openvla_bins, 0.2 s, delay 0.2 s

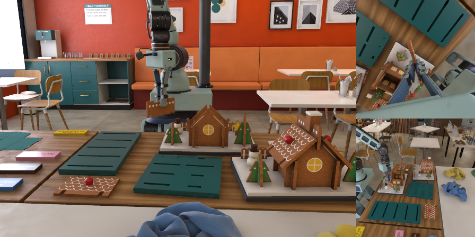R -60 -64 1159, 1 97 24, -70 -17 70, 7. Base. Camera 382, -1 -97 -24

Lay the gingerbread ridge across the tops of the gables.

154 119 119 128 100 122 0 128 128 128
